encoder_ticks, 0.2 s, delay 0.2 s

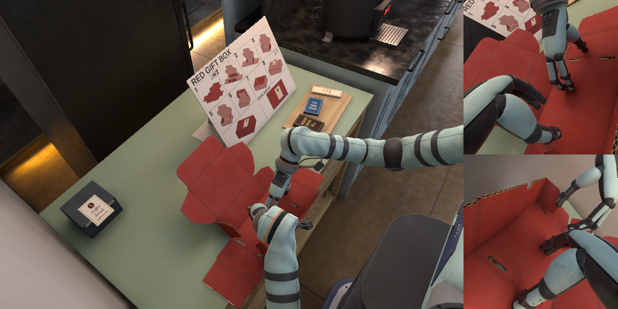R joints 40 17 -26 90 89 -100 -17, 466 -24 14, 1 3 -100, 1 100 3, 80, tips 13 -7 104, 18 86 105, 4 85 105. L joints 31 23 -27 120 58 -108 53, 452 84 62, 0 0 -100, -88 48 0, 40, tips 13 -13 105, 17 -66 106, 3 -66 105. Torso joints 220. Base. Camera 237 406 853, 42 -47 -78, -80 -60 -7
2507,2236,1756,3073,3066,911,1855,80,13,-7,104,18,86,105,4,85,105,2398,2310,1741,3414,2704,820,2653,40,13,-13,105,17,-66,106,3,-66,105,220,0,0,2048

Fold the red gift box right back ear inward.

2510,2230,1748,3054,3048,912,1856,80,14,-5,104,17,85,105,0,89,106,2354,2314,1709,3355,2610,962,2574,41,13,-12,104,18,-66,106,3,-66,105,220,0,0,2048
